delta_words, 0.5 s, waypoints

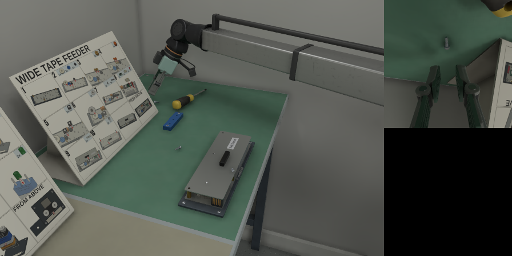R -137 505 1152, -50 87 -5, 9 0 -100, 22. Base. Camera 561, 0 50 87, 100 0 0

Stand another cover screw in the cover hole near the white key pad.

R right 1 down 36 away 1 cw 1
